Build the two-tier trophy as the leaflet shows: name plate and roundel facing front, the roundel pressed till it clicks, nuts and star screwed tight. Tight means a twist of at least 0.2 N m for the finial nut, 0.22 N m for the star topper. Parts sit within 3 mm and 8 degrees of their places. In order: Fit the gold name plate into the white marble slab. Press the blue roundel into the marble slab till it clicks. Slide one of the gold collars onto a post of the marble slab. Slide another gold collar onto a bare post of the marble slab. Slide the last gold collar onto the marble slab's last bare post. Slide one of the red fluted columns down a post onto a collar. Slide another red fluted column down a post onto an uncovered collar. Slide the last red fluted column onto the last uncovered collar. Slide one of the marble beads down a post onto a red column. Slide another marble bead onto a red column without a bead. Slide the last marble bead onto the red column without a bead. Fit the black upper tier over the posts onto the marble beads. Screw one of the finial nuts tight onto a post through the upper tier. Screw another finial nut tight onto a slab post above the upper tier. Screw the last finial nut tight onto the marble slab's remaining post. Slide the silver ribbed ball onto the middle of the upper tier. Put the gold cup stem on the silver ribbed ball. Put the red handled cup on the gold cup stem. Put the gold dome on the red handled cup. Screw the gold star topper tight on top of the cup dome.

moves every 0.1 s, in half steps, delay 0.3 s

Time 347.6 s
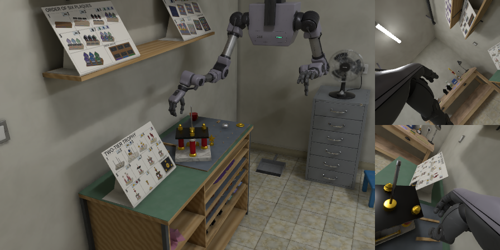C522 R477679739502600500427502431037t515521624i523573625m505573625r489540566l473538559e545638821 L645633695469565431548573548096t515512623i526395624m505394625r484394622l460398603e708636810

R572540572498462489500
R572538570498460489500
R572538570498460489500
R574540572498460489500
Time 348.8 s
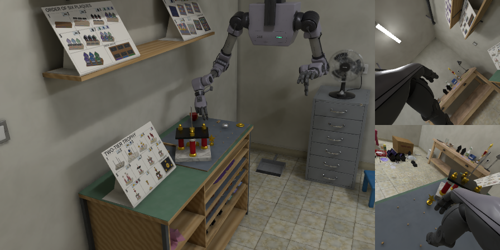C522 R519702781518598506498507400054t515512624i524581625m505581625r489540566l473538559e551636869 L645633695469565431548573548096t515512623i526395624m505394625r484394622l460398603e708636810

R572540570498460489500
R572540570498462489500
R571538568500464490500
R564536560500466492500
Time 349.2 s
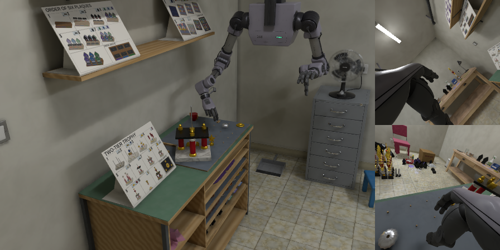C522 R536711798523597512529505404054t515512624i524581625m505581625r489540566l473538559e556633879 L645633695469565431548573548096t515512623i526395624m505394625r484394622l460398603e708636810

R546536541499476494500
R522532521501488496500
R505518505500496498500
hold
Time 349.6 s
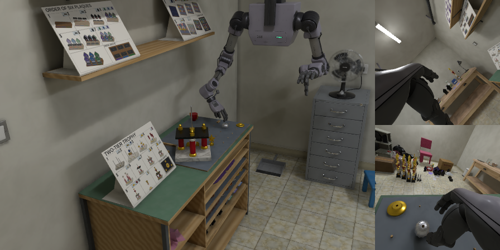C522 R549718810525595517550502413054t515512624i524581625m505581625r489540566l473538559e560633881 L645633695469565431548573548096t515512623i526395624m505394625r484394622l460398603e708636810

R500502500
hold
R500502500
R500514500
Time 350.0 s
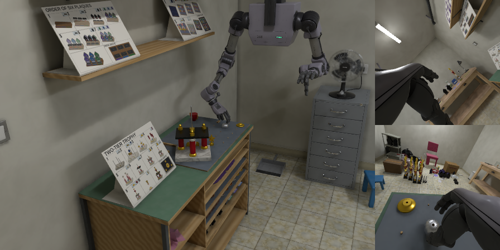C522 R551722813525595518554501416054t515512624i524581625m505581625r489540566l473538559e562634879 L645633695469565431548574548096t515512623i526395624m505394625r484394622l460398603e708636810

R500528500
R500538498
R498542498
R498534500
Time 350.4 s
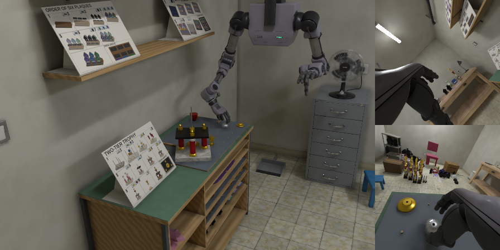C522 R551724813526595518554501416054t515512624i524581625m505581625r489540566l473538559e563635877 L645633696469565431548573548096t515512623i526395624m505394625r484394622l460398603e708636810

R500524500
hold
R500504500
hold
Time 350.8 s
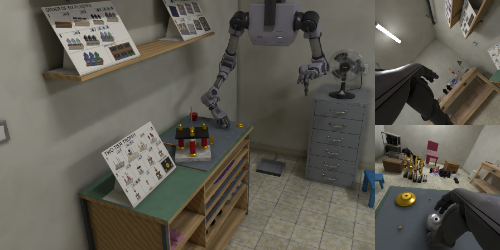C522 R551731813526595518554501416054t515512624i524581625m505581625r489540566l473538559e563637873 L645633695469565431548573548096t515512623i526395624m505394625r484394622l460398603e708636810

Rt500503500i500498500m500498500
Rt500506500i500495500m500495500
Rm500495500
Rt500505500i500495500m500495500
Rt500504500i500495500m500495500
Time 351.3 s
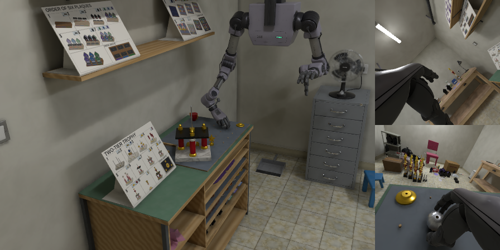C522 R551732813525595518554501416052t515513624i523580625m505580626r489540566l473538559e564638872 L645633695469565431548574548096t515512623i526395624m505394625r484394622l460398603e708636810

Rt500504500i500495500m500495500
R500498500t500499500i500501500m500495500
R500488500t501500500i500499500m500499500
R500476500t501507499i500496499m500497499r500500499
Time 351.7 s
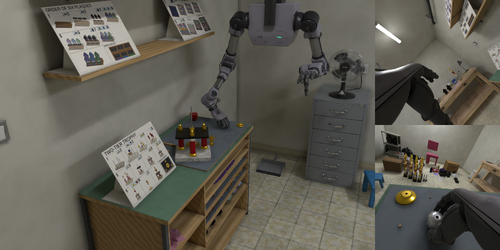C522 R551732813525595518554501416040t515519624i523574625m505573626r489540566l473538559e564638872 L645633695469565431548573548096t515512623i526395624m505394625r484394622l460398603e708636810

R500464500t501514498i499493499m500496498r500500497l500500497
R500456500t500512498i500495499
R500462500t500512498i500494499m500495498r500500497
R500472500r500500497l500500498
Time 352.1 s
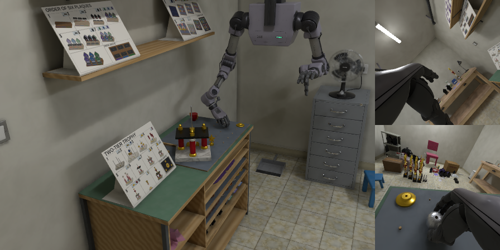C522 R551729813525595518554501416039t515519624i523573625m505571626r489540565l473538559e564637874 L645633695469565431548574548096t515512623i526395624m505394625r484394622l460398603e708636810

R500486500t501511498l500500498
Rr500500497l500500498
hold
Rr500501497l500501498
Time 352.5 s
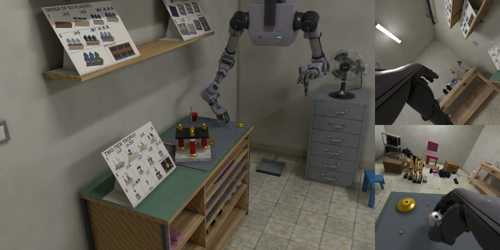C522 R551722813525595518554502416037t514520624i523573625m505571625r489540561l473538556e563634879 L645633695469565431548573548096t515512623i526395624m505394625r484394622l460398603e708636810

R498498498
R491490486500506500500
R480478469498512500500r500501498l500501498
R467462447498520498500
R458450433498524498500
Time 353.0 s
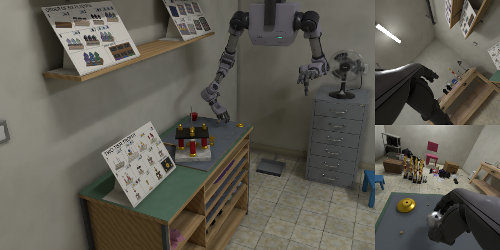C522 R551722813525595518554501416037t514520624i523573625m505572625r488541558l473538553e562634879 L645633695469565431548573548096t515512623i526395624m505394625r484394622l460398603e708636810

R452442423498528498500
R450440421498530498500
R449438418498532500500
R450440421496532499500t502512498i499493499r500501500l500501500
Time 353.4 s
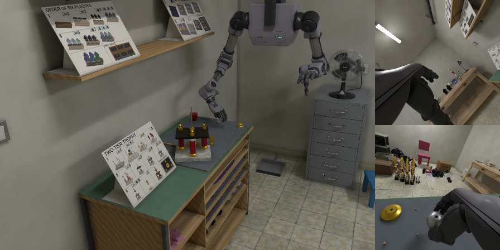C522 R546715803528595514543500410037t514520624i523573625m505571625r488542556l472539551e558634878 L645633695469565431548574548096t515512623i526395624m505394625r484394622l460398603e708636810

R451438419497532497500t502511498i500494499
R449438418498530498500m500495499
R451440419498530500500t501511498
R451440419496530499500
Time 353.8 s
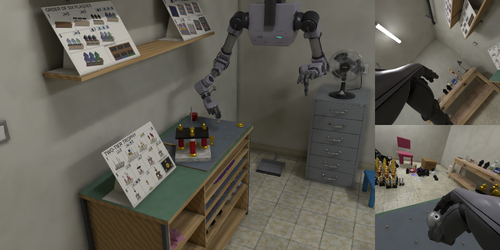C522 R534701784532594505520498402037t515520624i523573625m505571625r488543556l472540551e550635871 L645633695469565431548573548096t515512623i526395624m505394625r484394622l460398603e708636810

R451438419496532499500t501512498i499493499
R451438419498532500500t500511498
R453440419498530498500t500512498
R453440419497530497500t501514497i499492498m500494498
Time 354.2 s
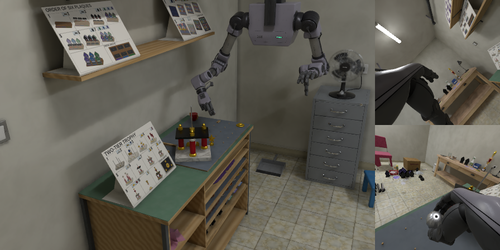C522 R526690769534594498501497400037t515520624i523573625m505571625r488543556l472540551e547636864 L645633695469565431548574548096t515512623i526395624m505394625r484394622l460398603e708636810

R449438418496532499500t501512498i500493499
R451438419498532500500
R451438419498530500500t502514497
R453440419498530500500t502515497i499491498m500493498
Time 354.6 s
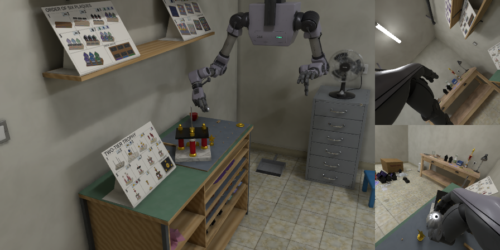C522 R516677752534593489479496402037t514520624i523573625m505572625r488543556l472540551e545638851 L645633695469565431548574548096t515512623i526395624m505394625r484394622l460398603e708636810

R451438417498532500500t502513497i499492498m500494498
R453440419498532500500t501515497i499491498m500493498
R454444424498528500500t501516497
R458450431498526500500
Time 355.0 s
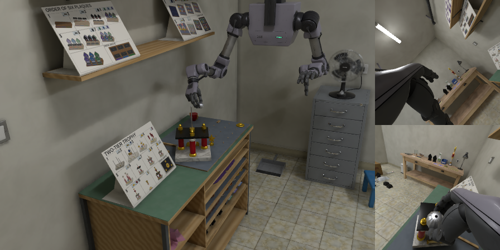C522 R506664735532593480458495409037t515521624i523573625m505571625r488543556l472540551e544639833 L645633696469565431548574548096t515512623i526395624m505394625r484394622l460398603e708636810

R471468448500520500500
R484492470500512500500
R492504488
Rt501511498i500494499m500495499
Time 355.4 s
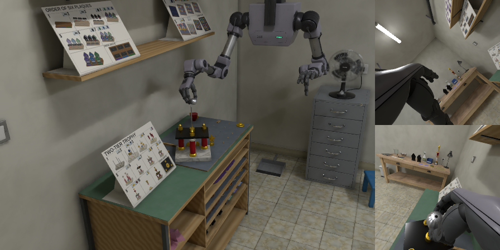C522 R496652719528592472440494420037t514521624i523573625m505571625r488543556l472540551e543635814 L645633695469565431548574548096t515512623i526395624m505394625r484394622l460398603e708636810

hold
hold
R502510500
R502518502502500500500
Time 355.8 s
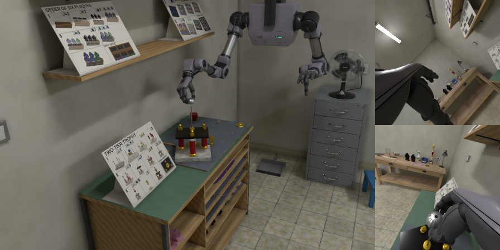C522 R494651715527592471436495423037t514521624i523573625m505571625r488543556l472540551e544633809 L645633695469565431548574548096t515512623i526395624m505394625r484394622l460398603e708636810

R502522502
R500518500
hold
R500504500
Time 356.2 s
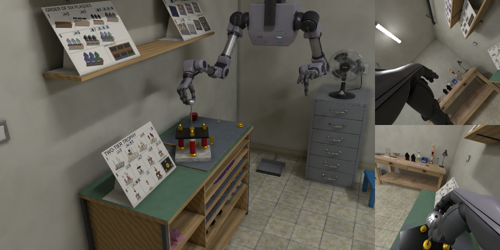C522 R494654715527592472436495423037t514520624i523573625m505572625r488543556l472540551e544634809 L645633695469565431548573548096t515512623i526395624m505394625r484394622l460398603e708636810

hold
hold
R500518500
R500538500
R500566500
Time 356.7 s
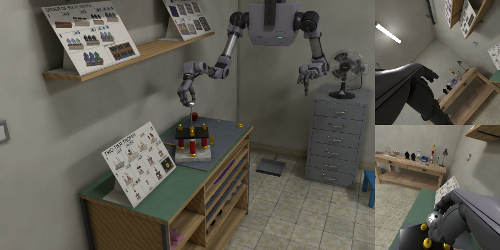C522 R494656715527592472436495423037t514520624i523573625m505572625r488543556l472540551e545634810 L645633695469565431548573548096t515512623i526395624m505394625r484394622l460398603e708636810

R500580500
R500590500t502512498i499493499
R500590500t502513498i499492499m500494498
R500584500t502515497i499491498m500493498
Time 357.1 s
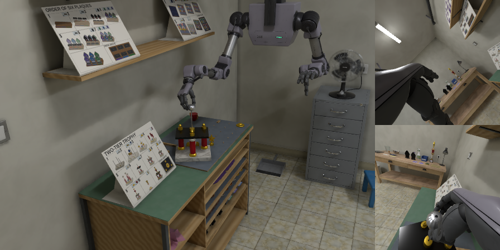C522 R494663715527592472436495423037t514520624i523573625m505571625r488543556l472540551e546635810 L645633695469565431548573548096t515512623i526395624m505394625r484394622l460398603e708636810

R500570500t502516497
R500548500
R500530500
R500514502t501511498i500494499m500496499
